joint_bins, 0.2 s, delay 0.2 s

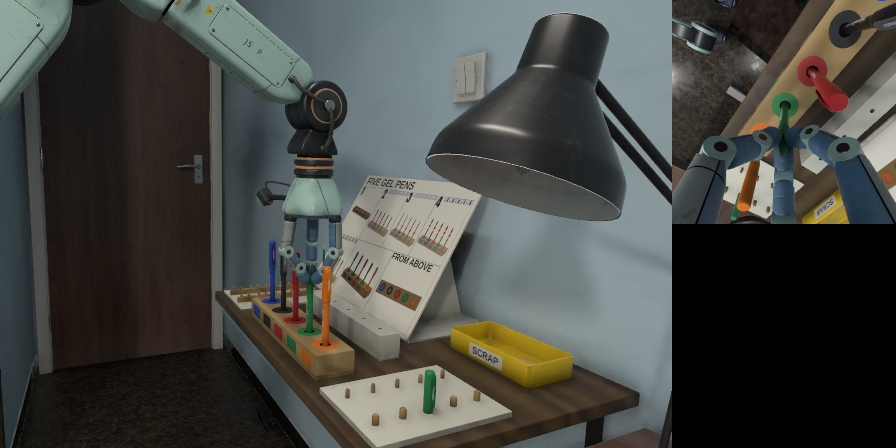R joints 9 16 96 2 57 -5, 468 -71 129, -1 0 -100, 100 -9 -1, 4, tips 0 -11 147, 9 5 146, -7 4 146. Torso joints 155. Base. Camera 31 -698 309, 60 79 -13, 79 -61 2

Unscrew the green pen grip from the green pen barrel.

128 128 128 128 128 45 0 128 128 128 128 128 128 128 128 128 128 128 128 128
